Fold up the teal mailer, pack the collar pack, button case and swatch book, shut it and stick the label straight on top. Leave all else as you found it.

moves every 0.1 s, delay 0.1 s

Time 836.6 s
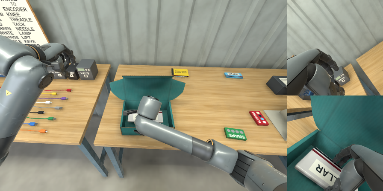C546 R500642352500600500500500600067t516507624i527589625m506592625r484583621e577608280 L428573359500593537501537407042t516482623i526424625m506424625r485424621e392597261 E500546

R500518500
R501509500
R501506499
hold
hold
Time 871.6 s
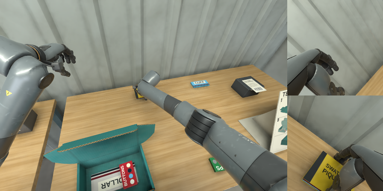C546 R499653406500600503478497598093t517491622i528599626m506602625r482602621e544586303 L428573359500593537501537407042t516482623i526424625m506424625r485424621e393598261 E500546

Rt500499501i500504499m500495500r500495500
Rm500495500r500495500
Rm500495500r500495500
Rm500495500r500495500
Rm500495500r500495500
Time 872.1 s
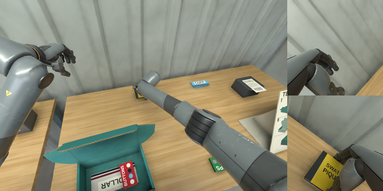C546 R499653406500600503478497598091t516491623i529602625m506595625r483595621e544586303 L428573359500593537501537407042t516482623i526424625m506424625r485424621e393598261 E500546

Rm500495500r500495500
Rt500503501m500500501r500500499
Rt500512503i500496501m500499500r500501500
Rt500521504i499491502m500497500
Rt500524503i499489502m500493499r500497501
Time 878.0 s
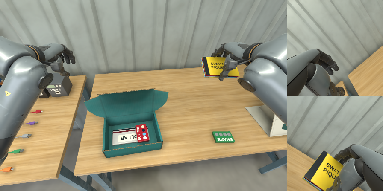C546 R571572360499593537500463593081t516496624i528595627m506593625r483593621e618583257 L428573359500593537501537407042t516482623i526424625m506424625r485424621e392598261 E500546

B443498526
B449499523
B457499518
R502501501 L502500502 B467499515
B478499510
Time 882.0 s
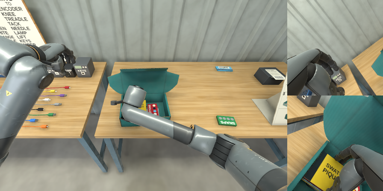C546 R485640365500600502495498600082t516496624i528595627m506593625r483592621e563602291 L428573359500593537501537407042t516482623i526424625m506424625r485424621e392598261 E500546

R504520500i501495501
R505513500i501495501
R507507500i501495501
R505503500i501495501
R502501500i501495501
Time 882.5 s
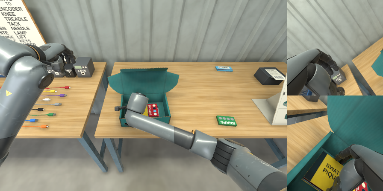C546 R488648365500600503495497600082t516496624i528595627m506593625r483592621e564604288 L428573359500593537501537407042t516482623i526424625m506424625r485424621e392598261 E500546

Ri501495501
Ri501494501
Rt500512502i501496501m500494500r500496500
R500500500t500504501i500499500m500498500r500499500
R500501500t500499500i500501500m500501500r500501500
Ri500501500m500501500r500502500
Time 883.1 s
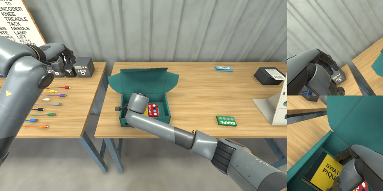C546 R488649365499600503495497600085t516493624i528595627m506593625r483593621e565605288 L428573359500593537501537407042t516482623i526424625m506424625r485424621e392598261 E500546

Rt501500500i500503499m500502500r500502500
Rt500499500i500503499m500503500r500503500
Rt500496499i500504499m500508500r499507500
Rt500495499i501505499m500512500r499512500
Ri501505499r499509500
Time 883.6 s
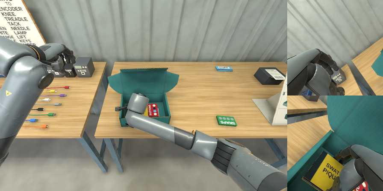C546 R488649365500600503495497600093t516490623i528600625m506600625r483599621e565605288 L428573359500593537501537407042t516482623i526424625m506424625r485424621e392598261 E500546

Ri500504498m500505499r500505500
Ri500503499
Rt500499500i500503499
hold
hold
hold
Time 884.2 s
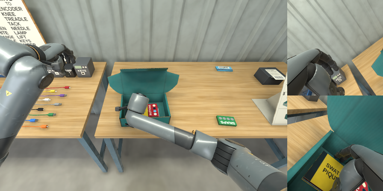C546 R488649365500600503495497600096t516487622i529606623m506607624r482607621e565605288 L428573359500593537501537407042t516482623i526424625m506424625r485424621e393598261 E500546

R500481500 L501508502499498493500
R500462499499500499500e503490510 L501517505497495487500
R500454498498500499500e502487513 L501521506497494485500
R503456498498500500500e502489511 L501521506497494484500
R518466498e513493503 L501520505497495484500
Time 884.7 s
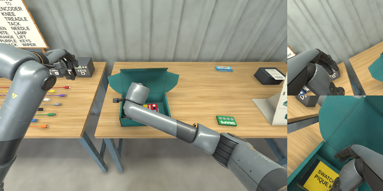C546 R488631365500600501495499600096t516487622i529606623m506607624r482607621e566600292 L429581361518593534516531406042t516482623i526424625m506424625r485424621e398604259 E500546

R535477498e526497495 L502520505497495484500
R548488497e535500488 L502521505497494485500
R554494497e539500483 L502521505497494485500
R555496498e539499480 L502521505497494484500
R554497498e537497479 L502521505497494484500
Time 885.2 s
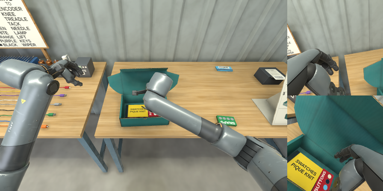C546 R510624364500600501495499600096t516487622i529606623m506607624r482607621e580600287 L430591364539587531531520407042t516482623i526424625m506424625r485424621e404610256 E500546

R554497497e536495477 L501521505497494485500
R555496497e534492476 L501521505498494485500
R555496497e532490475 L502521505498494485500
R554496498e530489475 L502520504497495485500
R550492501500501501500 L501513502498497491500
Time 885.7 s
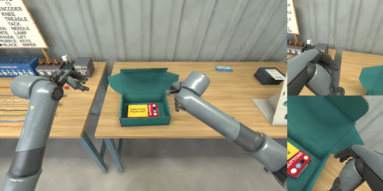C546 R543622362500600501495499600096t516487622i529606623m506607624r482607621e603595271 L433604367561572533546502411042t516482623i526424625m506424625r485424621e414617252 E500546

R545489505500502503500
R533489505501505508500
R521490505502508514500 L500499500500500500500
R515491506503509516500
R513491506503509516500
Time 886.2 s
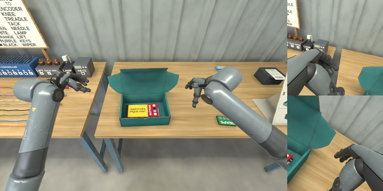C546 R558617365484599503504497600096t516487622i529606623m506607624r482607621e609593264 L433605367563571533547500412042t516482623i526424625m506424625r485424621e415618251 E500546

R511490507503509516500
R510489508503509517500
R510489508503509517500
R510488508503509516500
R509489508503509516500
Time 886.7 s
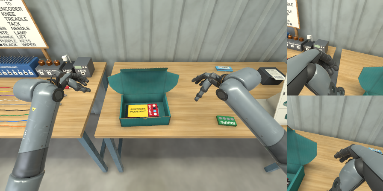C546 R563610370453587515523496597096t516487622i529606623m506607624r482607621e608599257 L433604367563571533547500412042t516482623i526424625m506424625r485424621e415618251 E500546

R508489508503509516500
R509489508503509516500
R508489508503508515500
R505494504502505510500
hold
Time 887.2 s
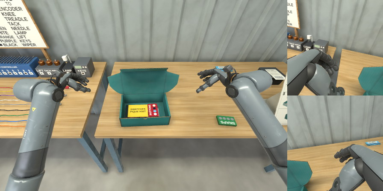C546 R567604374435572526537500593096t516487622i529606623m506607624r482607621e604603255 L433604367563571533547500412042t516482623i526424625m506424625r485424621e415618251 E500546

R500500500
hold
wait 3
L500499499
hold
hold
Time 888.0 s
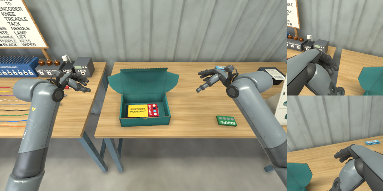C546 R567604374434571527538500593096t516487622i529606623m506607624r482607621e604603255 L433604367563571533547500412042t516482623i526424625m506424625r485424621e415618251 E500546

hold
Lt500501500i500499500
Lt500507502i501492502m500510495r500505498
Lt500518501i502481501m500522480r502521488
Lt500524499i502475499m500529462r502532468
Lt501522497i502483498m500520459r502528455
Li501490497m500509476r500512464
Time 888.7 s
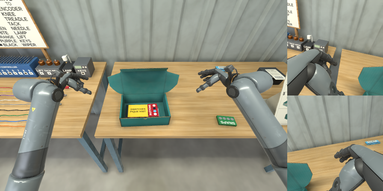C546 R567604374435571527538500593096t516487622i529606623m506607624r482607621e604603255 L433604367563571533547500412060t516503624i528401625m506453594r487453597e415618251 E500546

Li500496499r500503480
Lm500500496r500500492
Lt500501500
hold
Lm500500499
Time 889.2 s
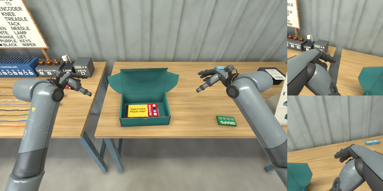C546 R567604374435571527538500593096t516487622i529606623m506607624r482607621e604603255 L433604367563571533547500412071t517513622i529395624m506456576r487460567e415618251 E500546

hold
Rm500498500
Rm500480499r501490501
Rm500456487r504458494
Ri500499500m500445464r505437468
Rm500460458r503450449
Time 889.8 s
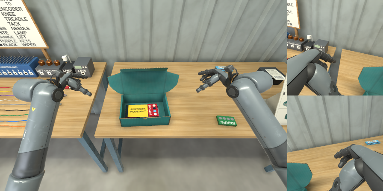C546 R567604374435571527538500593086t516487622i529606623m506572617r485576619e604603255 L433604367563571533547500412071t517513622i529395624m506456575r487460567e415618251 E500546

Rm500483470r501479459
Rm500496487r500496480
Rm500498494r500499493
Ri500499501m500500495r500500495
R496500505501496502500t500506502i499489502 L504500506501503497500t500494501i500506501
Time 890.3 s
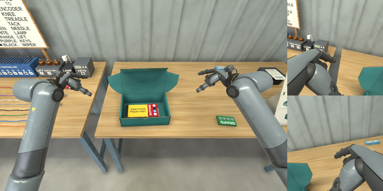C546 R567604374435571527538500593071t516487622i529605623m506543577r487539570e604603255 L433604367563571533547500412071t517513622i529395624m506456575r487460567e415618251 E500546

R489500513501491506500t500511502i498483502 L509500514502509494500t500489501i499511501
R485500519502488509500t500512501i499487500 L513501521503513491500t500489501i499511500
R484501521502487510500t500512500i499491499 L513502523503513490500t500488500i499512500
R485501520502487510500t500510500i499490500 L513501522503513491500t500487500i499512500
R485500519502487510500t500512500i499488500 L514501520503513491500t500487500i499513500
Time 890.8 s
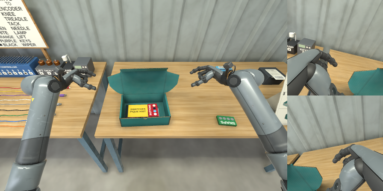C546 R559604383420559513517501598044t517504624i527585625m506544575r487540567e601601265 L440604377578559521526499404044t517495623i527413625m506456575r487460567e415614261 E500546

R483500516502488509500t500512500i499490500 L515501518503511492500t500487500i499512500
R480502512502490506500t500510500i499495500 L518502515502510493500t500495500i500504500m500500499r500500499
R479503508501492503500t500499500i500497500 L520504509501508496500t500486498i499512498m500500497r500500497
R478504503500494501500t500505499i499491498m500499498r500500498 L521505504501505499500t500499500i500503500m500499500r500500499
R477505500500496500500t500501500i500499500m500499500r500500499 L522505502500504500500t500499500m500500501r500500501
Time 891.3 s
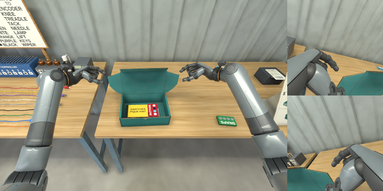C546 R549605388414550500500500600029t517514624i526574625m506544575r487540567e596600275 L449606383586550509510500401021t517480623i526428624m506456573r487460565e417612268 E500546

R477505499500496500500t500504500m500500501 L523504501500504500500
R484503499500497500500r500500501 L517503501500503500500
R493502500 L507502501
hold
R500499499
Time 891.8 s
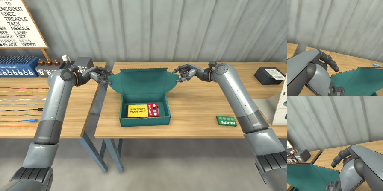C546 R541607388414550496495500600025t517518624i526574625m506544575r487540567e592601277 L457607383586550504505500400024t517481623i526426625m506456575r487460567e419612271 E500546

hold
Rt500501500i500499500 Lt500501500
Rt500506500i499495500 Lt500496500i500505500
hold
Rt500505500i499494500 Li500505500
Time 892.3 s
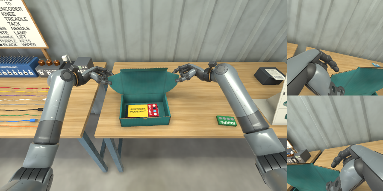C546 R541607388414550496495500600020t517521624i526571625m506544575r487540567e592601277 L457607383586550504505500400021t517480623i526429625m506456575r487460567e419612271 E500546

Rt500504500i499494500 Lt500497500i500505500
Rt500504500i500494500 Lt500497500i500505500
Rt500505500i499494500 Li500505500
Rt500505500i499494500 Lt500497500i500505500
Rt500505500i499494500 Lt500497500i500505500
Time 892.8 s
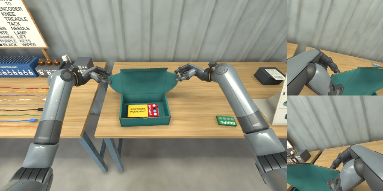C546 R541607388414550496495500600009t517528624i525562625m506544575r487540567e592601277 L457607383586550504505500400013t517476623i525436625m506456575r487460567e419612271 E500546

Rt500505500i499494500 Lt499497500i499505500
Rt500505500i499493500 Lt499496500i499505500
Rt500505500i499493500 Lt500496500i500505500
Rt500505500i500496499 Lt500496501i499506500
Rt500505500i500499499 Lt500496501i499506500
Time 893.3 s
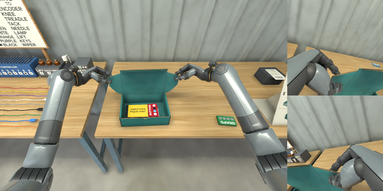C546 R541607388414550496495500600000t517535624i524552625m506544575r487540567e592601277 L457607383586550505505500400003t517470623i524445625m506456575r487460567e419612271 E500546

Rt500506498i499492497m500500499 Lt500495500
Rt502517493i499482492m500500497r500500497 Lt500493499i500502499
Rt504527488i498474486 Lt500493499
Rt504530486i498473485m500500497r500500497 Lt500498500i499504499
Ri498472484m500500497r500500497 Lt502488496i499514494m500500498r500500498
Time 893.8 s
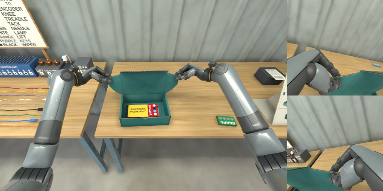C546 R541607388414550496495500600000t516537623i524549625m506544572r487540564e592601277 L457607383586550504505500400000t516465624i524450625m506456575r487460567e419612271 E500546

Rt505528487m500500497r500500497 Lt503477490i498523488m500500497r500500497
Rm500500497r500500497 Lt504471487i498528484m500500497r500500497
Lm500500497r500500497
Rm500500497r500500497 Lt504473488m500500497r500500497
Lm500500497r500500497
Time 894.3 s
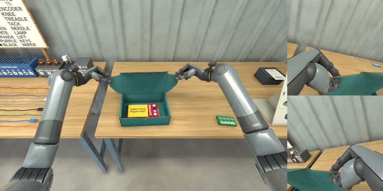C546 R541607388414550496495500600000t516538623i524549625m506544568r487540560e592601277 L457607383586550505505500400000t516463623i524451624m506456570r487460562e420612271 E500546

R501501499500505500500m500500497r500501498 L500501498500496500500m500500497r500500497
R501501496500512500500 L501501495500488500500
R501501492501517500500m500501498r500501499 L501501492500483500500m500500497r500499497
R500502491501518500500 L502502491501482500500
R499502492500519500500e495517476 L503502492501482500500m500500497
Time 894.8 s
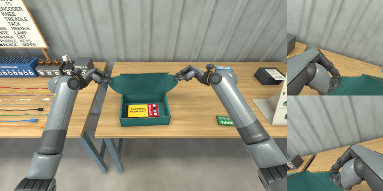C546 R541607386415551512514500599000t515538623i524549625m506545564r487541557e593605271 L457607382584550520524499403000t515463623i524451624m506456566r487459558e422616265 E500546

R498502493500519501500t506527488m500500499r500501499 L503502493500481500500m500499498r500499499e523513479
R496502493501518501500 L504502493500481500500e520510480
R495501493501518500500 L506502493500482500500e518508481
R494501492500519500500 L507501493501482500500e520507483
R492500492501519501500 L508501493501482500500t507475489i498528484r500499499e522506485
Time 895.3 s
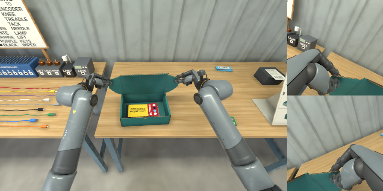C546 R541607383424551540547500588000t515538623i524549624m506545563r486542556e585615260 L458608379572551548556500417000t515462622i524451624m506455564r487458557e433622254 E500546

R489500492501518500500 L512501492501482500500e524505487
R486499490501518500500e461513489 L516500491501483500500e525503489
R479498488501515500500e471508490 L522499490501486500500e522502491
R473498488501511500500e481504494 L528498491501489500500e516500494
R470499490500506500500e492502498 L532499493e506500499
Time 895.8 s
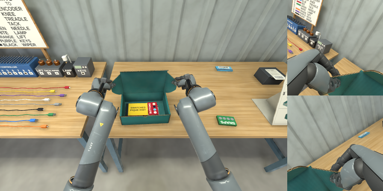C546 R536607378440551562572500569000t516539623i524551625m506545563r486542556e567623253 L463607374553550568579500438000t516462623i524450625m506455564r486457556e444624247 E500546

R468499493501500500500e503499503 L532500496e495500504
R474500496e507498505 L526500499500503499500e492499506
R481500499500496501500t502527488i497466482
L515501501
hold
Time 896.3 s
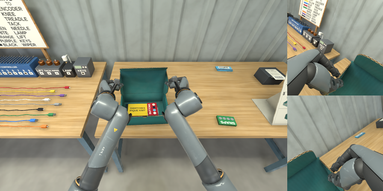C546 R529607376445551566577499564000t520538623i524556626m506545563r486542556e566623253 L470607372548550572583501444000t521465624i524446626m506455564r486457556e444624247 E500546

hold
R486501499 L514501500
R483504496e507499500 L516505497e494500499
R480508493e507500496 L518509494e489501496
R481512489 L517512489e483501493
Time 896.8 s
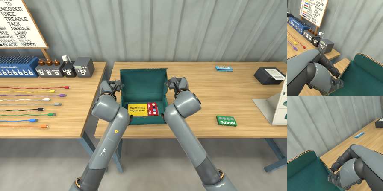C546 R529607375446551567577499564000t520537624i524557627m506545563r486542556e567623252 L471608371548550572583501444000t521466624i524445626m506455564r486457556e444625247 E500546

R482515486 L515515487e478500490
R484518485 L512518486e475499490
R485519487 L512519487e475498491
R486515493 L511515493e483499496
R486510500
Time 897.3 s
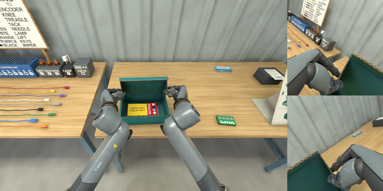C546 R528612367445549568577498564000t519535624i524558627m506545563r486542556e567624244 L472613364548549573583502444002t520468624i524443627m506455564r486457556e434625241 E500546

hold
hold
R487515497 L510514498
R488523492 L510522492
R488527489 L509526489
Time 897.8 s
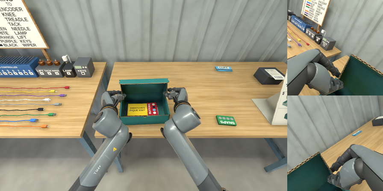C546 R527614365445549567577498564000t519535624i524558627m506545563r486542556e567624241 L473615362549549572583501444003t519468625i524443627m506455564r486457556e433624239 E500546

R490526490 L509524490
R492528491 L508525492
R493528493 L506526494498505500500e492498490
R495528495498495500500 L503524495t503471487e491497491
R500526494 L498521494t505475489i498523486e494497490
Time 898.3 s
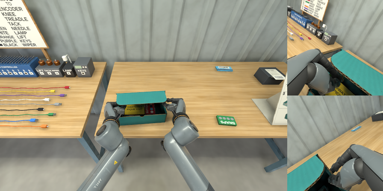C546 R526626359443549566575499566000t517535624i524554626m506545563r486542556e566624231 L474628356551550570581501441000t515460622i523454623m506455564r486457556e432624230 E500546

R502517494 L500512496i498523486e497499494
Lt506475489
Rt505530486i497469483 L501501501
R499504500 Lt508483492i499515490
Rt504523491i498477489 Lt507485492i499514491r500500501
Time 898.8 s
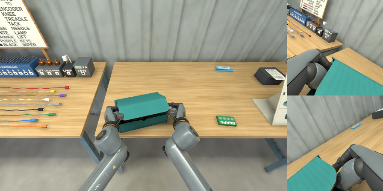C546 R527631358442549565574499567000t516535624i524552625m506545563r486542556e567624228 L474632354552550569580500440000t512452619i523462620m506455564r486457556e431624227 E500546

R502504499t501508498i499492497 L498500499t505492497i500505497m500500502r500501503
R504504498t500499500i500501500 L495500498t504508502i501487504m500503505r500501505
R504504499 Lt502518504i502477506m500501509r500503507
Rt499499500i500501500 Lt502519504i502480505m500500509r500502507
R501502500t499499500i500501500 L500500501t502517503i502479505r500501505
Rt499496499i500506499m500500502r500499502 Lt502508501i501489501r500500503
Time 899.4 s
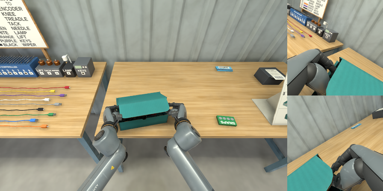C546 R528632357441550564573500568002t517532624i524555626m506545563r486542556e568624227 L473632354552550569580500440001t513467622i524442625m506456574r487460565e430623226 E500546

Rt500491499i502516500m500499506r500499505
Rt500493499i501513498m500500506r500499505 Lt502502501i500499500
Rt500498500i500505499m500500506r500499506
Rt500503500i500497500m500500505r500499505
Rm500499505r500499504
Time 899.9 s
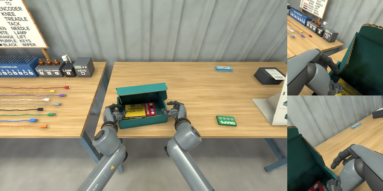C546 R528632357441550563573500568015t516524623i525568624m506545570r487541562e569624227 L473632354552550569580500440011t516472623i525435625m506456575r487460567e430623226 E500546

Li500501499
Rr500500501 Lt501499500i500502499
Rt500501500
hold
R502498495501500501500 L498497495501500499500
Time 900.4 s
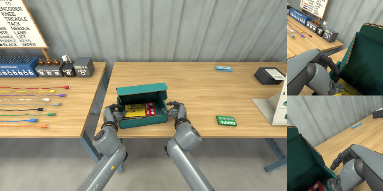C546 R528632357441550563573500568010t517528624i525564625m506544575r487540566e569624227 L473632354552550569580500440009t517472623i525436625m506456575r487460567e430623226 E500546

R506495487503500502500e506497484 L495494486503500498500
R510492480504500503500 L492491479504501497500
R512490479504499504500 L491490477505501497500
R515492484502495502500 L488492482503505498500i500499500e480489481
R517494492499488499500 L484495490499511501500
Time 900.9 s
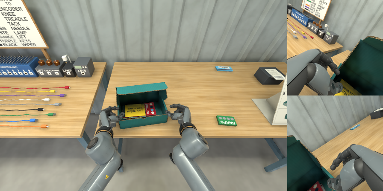C546 R532628350439544565573500569009t517528624i525564625m506544575r487540566e571622219 L470629346554544571579500439009t517471623i525437625m506456575r487460567e428621217 E500546

R517495498497484496500 L483495497496516504500
R517494502496483495500 L483494501496517504500
R517493505495484493500 L483493503495516506500
R515491510495487490500 L484491508494513510500
R513490514495489488500 L486490512493511512500
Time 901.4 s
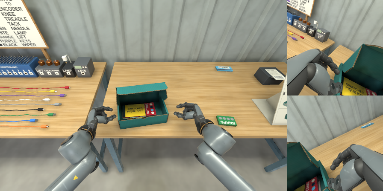C546 R541626348427552545552499585009t517528624i525564625m506544575r487540566e602607225 L461626343568551552561501421009t517472623i525436625m506456575r487460567e401609220 E500546

R512490517494489487500e541448541 L487490515493511513500
R513489518494489486500 L487490516493512513500
R513489518494489486500 L486489516493511513500
R513489517494489487500 L486488516493511513500
R513488517495489487500 L486489516493511513500
